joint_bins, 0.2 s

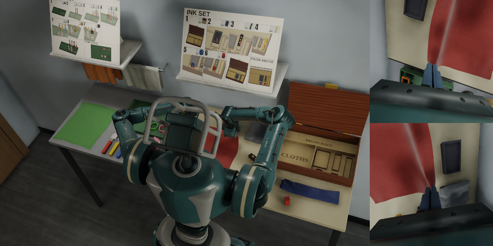R joints 101 5 -123 86 89 -56 -8, 499 5 82, 24 0 -97, 97 -1 24, 2. L joints 70 48 -82 104 64 -79 -33, 498 207 89, 25 -1 -97, -97 0 -25, 1. Torso joints 429. Base. Camera -568 -419 1512, 56 36 -75, 39 -91 -15

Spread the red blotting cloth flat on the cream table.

136 128 125 148 112 129 153 10 126 138 128 150 116 129 142 0 128 128 128 128
